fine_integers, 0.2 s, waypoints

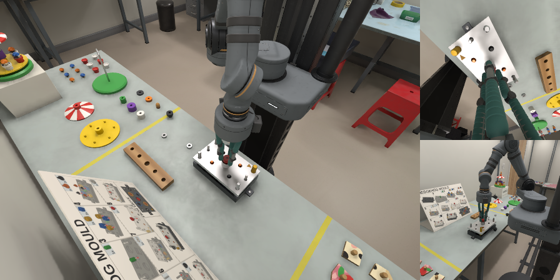R 362 91 100, 0 -1 -100, 99 16 0, 24. Base. Camera 694 293 657, -48 -41 -78, -67 74 3
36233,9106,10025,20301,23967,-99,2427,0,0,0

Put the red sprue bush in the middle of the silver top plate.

36218,9007,9629,20294,23970,-97,1616,0,-2,0
